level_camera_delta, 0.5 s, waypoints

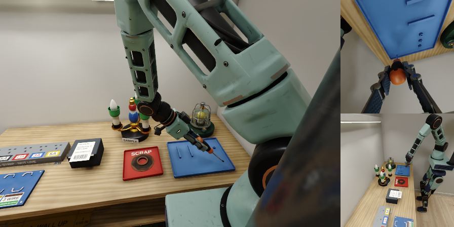R 133 435 496, 70 71 11, -15 -1 99, 31. Base. Camera 580, 1 51 86, 100 -2 0

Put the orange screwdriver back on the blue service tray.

R473556497501500500470 B500500500
